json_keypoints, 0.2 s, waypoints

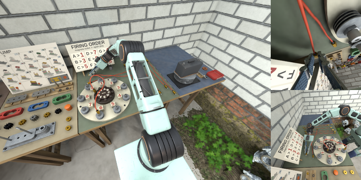R 735 201 49, 20 72 -66, -96 26 0, 16. Base. Camera -8 105 591, 60 -25 -76, -38 -92 0
{"arm": {"points": [711.4, 114.3, 128.3, 752.3, 196.2, 48.6, 717.8, 205.6, 48.6]}, "base": [0.0, 0.0, 0.000]}

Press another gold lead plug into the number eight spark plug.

{"arm": {"points": [694.0, 139.2, 168.8, 716.1, 213.4, 76.6, 696.4, 216.6, 76.6]}, "base": [0.0, -0.1, 0.000]}
